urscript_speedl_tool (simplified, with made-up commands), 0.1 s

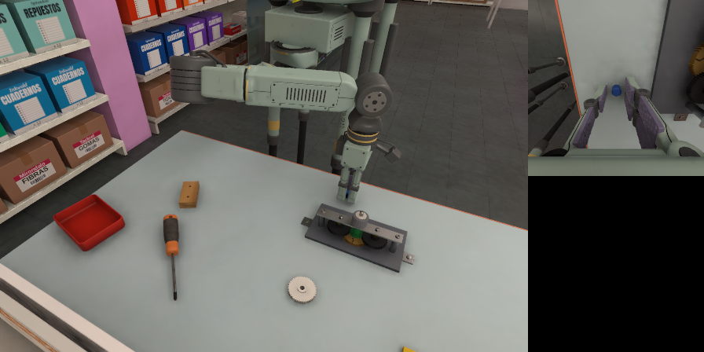R 206 499 565, 0 100 0, -46 -1 -89, 29. Base. Camera 520, 0 63 78, 100 0 0

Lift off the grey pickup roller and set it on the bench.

speedl(in_tool([0.000, 0.000, -0.062, 0.00, 0.00, 0.00]), a=5)
rq_move(193)
set_base([0.000, 0.000, 0.00])
